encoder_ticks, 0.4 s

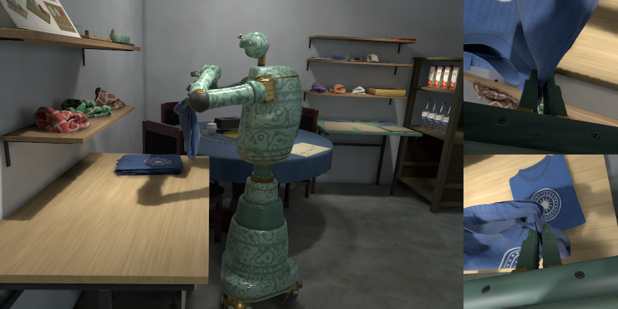R joints 70 39 -51 140 104 -131 -56, 417 -123 1162, 58 22 -78, 13 -97 -18, 7. L joints 83 33 -66 135 101 -124 -49, 420 76 1163, 58 -21 -79, 11 98 -17, 9. Torso joints 392. Base. Camera 205 1831 1397, -2 -97 -26, -100 0 5
2846,2492,1472,3637,3235,563,1411,7,2995,2427,1299,3585,3200,637,1489,9,392,0,0,2048

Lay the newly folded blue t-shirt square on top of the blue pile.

2847,2491,1471,3637,3236,562,1412,7,2996,2428,1298,3585,3201,637,1490,5,392,24,-80,2127
